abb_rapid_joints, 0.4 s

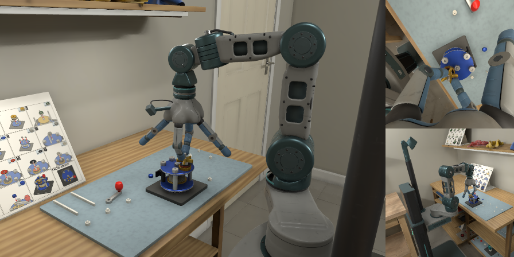R joints 59 -75 -7 114 0 73 87, 422 -61 136, 0 0 -100, 33 -94 0, 17, tips 0 -18 157, 124 0 138, 0 18 157, -124 0 138. Torso joints 521. Base. Camera -105 641 507, 55 -77 -32, -81 -58 2
MoveAbsJ [58.9,-75.4,-7.0,114.1,0.2,72.9,87.1], vmax, fine, tool0;
g_MoveTo 16.6;
Set_thumb [0.0,-17.8,157.5];
Set_index [124.1,0.0,138.1];
Set_middle [0.0,17.7,157.3];
Set_ring [-124.3,0.0,137.8];
Set_torso [521.4];
Set_base [0.0,0.0,0.0];

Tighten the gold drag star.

MoveAbsJ [59.8,-77.0,-7.0,114.1,0.0,72.8,36.4], vmax, fine, tool0;
g_MoveTo 17.0;
Set_thumb [0.0,-17.8,157.4];
Set_index [123.4,0.0,138.6];
Set_middle [0.0,17.6,157.7];
Set_ring [-124.4,0.0,138.1];
